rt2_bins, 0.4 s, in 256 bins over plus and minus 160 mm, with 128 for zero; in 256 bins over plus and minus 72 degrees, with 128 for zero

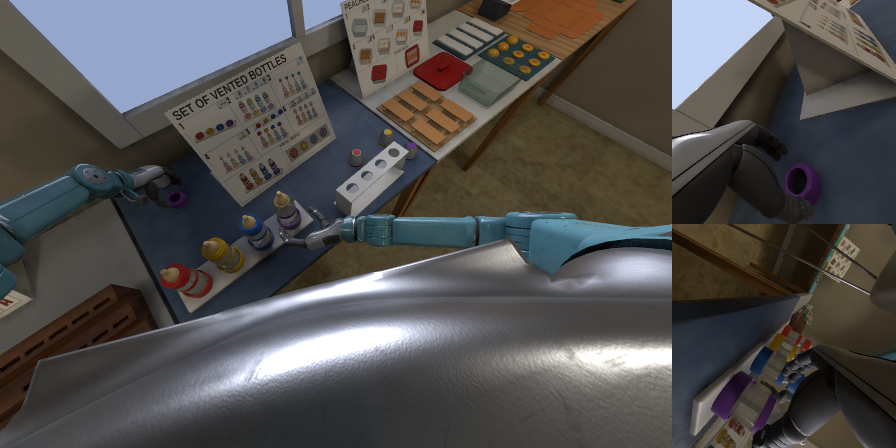R 376 15 89, 82 50 -27, -52 86 0, 81, tips 16 -1 124, 21 95 125, 4 95 125. L 589 380 48, 1 0 -100, -94 33 0, 69, tips 16 -5 125, 21 -88 126, 4 -89 126. Base. Camera 95 -15 645, 41 -10 -91, -25 -97 0

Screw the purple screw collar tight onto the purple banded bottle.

0 170 153 114 128 128 128 83 127 132 128 129 124 128 128 124 128 127 128 110 128 128 128 73 128 128 128 128 128 128 128 128 128 128 128 128
